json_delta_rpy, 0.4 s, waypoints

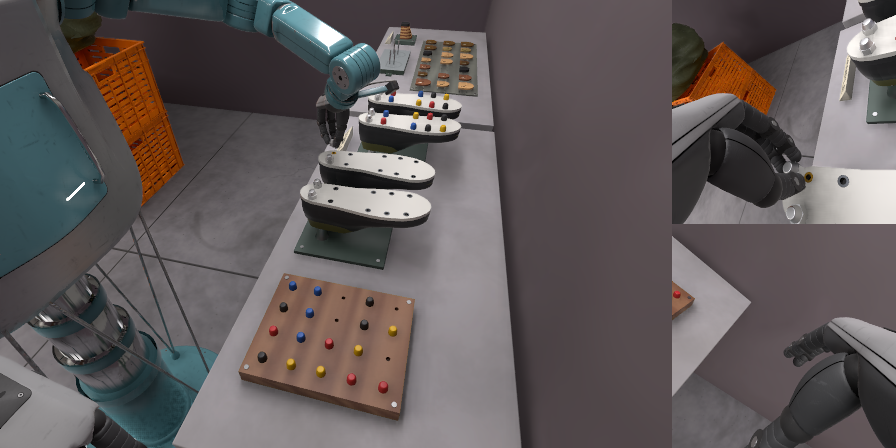R 407 -197 240, 0 0 -100, 100 0 0, 96, tips 15 -12 123, 21 106 124, 4 106 125. L 355 492 141, 0 0 -100, 77 -64 0, 9, tips 14 -34 124, 24 -59 125, 6 -58 125. Base. Camera 627 -218 586, -26 68 -68, 94 34 -1

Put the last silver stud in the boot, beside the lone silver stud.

{"right": {"position": {"x": 0.2, "y": 0.4, "z": -0.5}}, "left": {"position": {"x": 0.2, "y": 0.2, "z": -9.5}, "rotation": {"roll": 0.0, "pitch": 0.0, "yaw": -0.3}, "grip": 0.00, "thumb": {"thumb_x": 1.7, "thumb_y": -12.0, "thumb_z": -4.1}, "index": {"index_x": -1.0, "index_y": 6.3, "index_z": -1.8}, "middle": {"middle_x": -0.1, "middle_y": 4.7, "middle_z": -2.0}}, "base": {"forward": -0.1, "left": 0.4, "turn_left": 0.0}}
